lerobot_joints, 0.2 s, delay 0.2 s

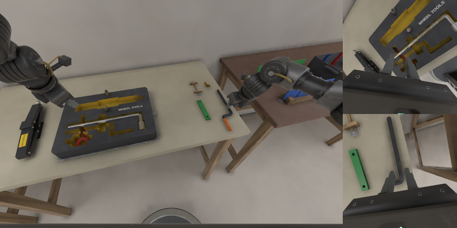R joints 76 41 -80 85 -70 -21 -64, 640 -309 44, 36 7 -93, 20 -98 0, 28. L joints 126 52 -119 127 -75 -5 -60, 499 361 218, 37 8 -93, -61 -73 -31, 30. Torso joints 765. Base. Head 0 50. Camera 127 0 596, 64 0 -77, 0 -100 0
{"right_j1.pos": 75.5, "right_j2.pos": 41.4, "right_j3.pos": -80.4, "right_j4.pos": 85.4, "right_j5.pos": -69.6, "right_j6.pos": -21.3, "right_j7.pos": -64.1, "right_grip.pos": 25, "left_j1.pos": 125.6, "left_j2.pos": 51.7, "left_j3.pos": -119.2, "left_j4.pos": 127.2, "left_j5.pos": -74.9, "left_j6.pos": -5.3, "left_j7.pos": -59.7, "left_grip.pos": 27, "t1.pos": 765.0, "forward.pos": 0.0, "left.pos": 0.0, "turn_left.pos": 0.0, "pan.pos": 0.0, "tilt.pos": 50.5}

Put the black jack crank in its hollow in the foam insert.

{"right_j1.pos": 75.1, "right_j2.pos": 41.1, "right_j3.pos": -80.5, "right_j4.pos": 84.6, "right_j5.pos": -68.8, "right_j6.pos": -21.5, "right_j7.pos": -64.8, "right_grip.pos": 25, "left_j1.pos": 125.6, "left_j2.pos": 51.7, "left_j3.pos": -119.2, "left_j4.pos": 127.1, "left_j5.pos": -74.9, "left_j6.pos": -5.3, "left_j7.pos": -59.7, "left_grip.pos": 27, "t1.pos": 764.9, "forward.pos": 0.0, "left.pos": 0.0, "turn_left.pos": 0.0, "pan.pos": 0.1, "tilt.pos": 50.5}
